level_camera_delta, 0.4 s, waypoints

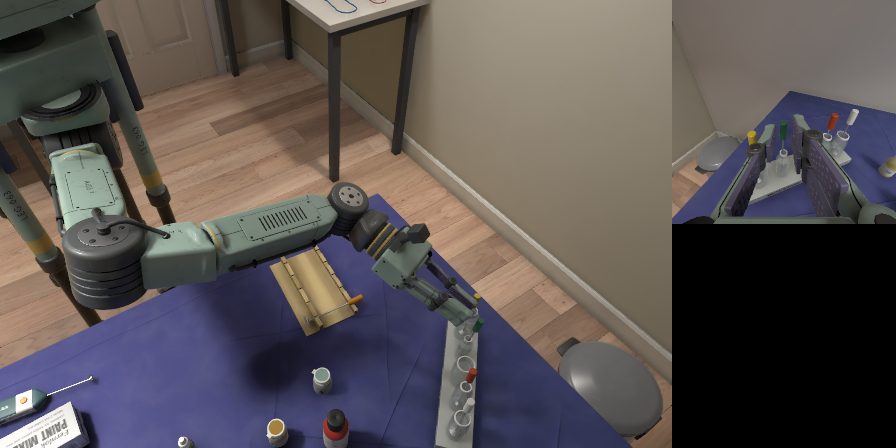R 202 653 415, 76 33 -56, -57 -5 -82, 20. Base. Camera 802, 0 74 67, 100 0 0

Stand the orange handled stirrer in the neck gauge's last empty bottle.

R467501527497486534500 B500500500
